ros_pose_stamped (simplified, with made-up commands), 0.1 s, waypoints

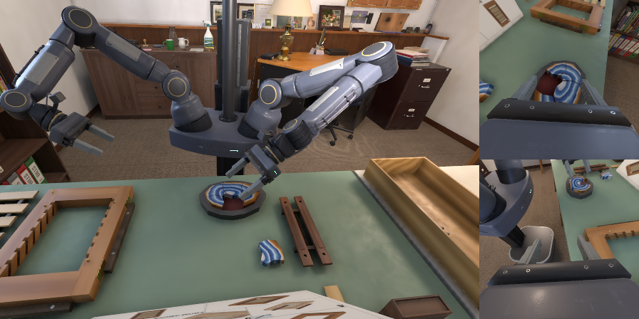R 395 -317 919, -13 82 -55, 99 16 1, 72. L 446 106 868, 42 -70 -58, -85 -52 1, 88. Base. Camera 930 161 1308, -81 -8 -59, -13 99 4
right_pose: {position: {x: 0.3953, y: -0.3171, z: 0.9190}, orientation: {x: -0.569, y: -0.674, z: -0.308, w: 0.357}}
right_gripper: {position: 0.0723}
left_pose: {position: {x: 0.4465, y: 0.1063, z: 0.8676}, orientation: {x: 0.776, y: -0.432, z: 0.400, w: 0.227}}
left_gripper: {position: 0.0884}
base: {forward: 0.0000, left: 0.0000, turn_left: 0.000}

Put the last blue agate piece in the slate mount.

right_pose: {position: {x: 0.3958, y: -0.3172, z: 0.9188}, orientation: {x: -0.568, y: -0.674, z: -0.308, w: 0.358}}
left_pose: {position: {x: 0.4631, y: 0.1180, z: 0.8673}, orientation: {x: 0.823, y: -0.335, z: 0.424, w: 0.176}}
base: {forward: 0.0005, left: 0.0003, turn_left: 0.000}
